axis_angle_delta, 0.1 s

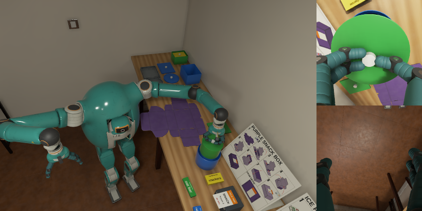R 301 -378 302, 0 0 -100, 0 100 0, 126, tips 0 -75 146, 12 74 147, -12 74 147. L 531 404 206, 4 2 -100, -74 -67 -4, 13, tips 0 17 129, 12 -13 131, -12 -14 131. Base. Camera 959 -352 1241, -57 44 -69, 56 83 5

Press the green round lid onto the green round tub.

right position: 0.0 0.0 0.0
left position: 0.0 -0.1 -3.5; rotation: 0.85 -0.52 -0.05 0.5; gripper: 0.0; thumb: 0.0 -1.4 -0.9; index: 0.0 1.3 -0.8; middle: 0.0 1.3 -0.7
base: 0.0 0.0 0.0
